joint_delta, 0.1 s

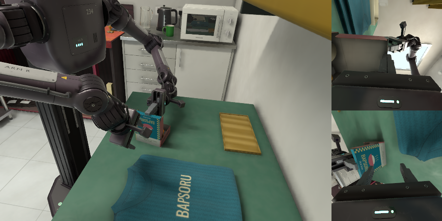R joints 95 64 -115 113 -43 21 138, 422 -138 115, -3 62 -79, 5 -79 -62, 70. L joints 33 48 -70 101 -12 38 130, 416 -34 142, 5 -100 4, -1 4 100, 0. Torso joints 740. Base. Camera 724 -603 568, -33 78 -53, 91 41 4

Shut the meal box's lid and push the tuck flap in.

L501500499500498498500518 B500500500
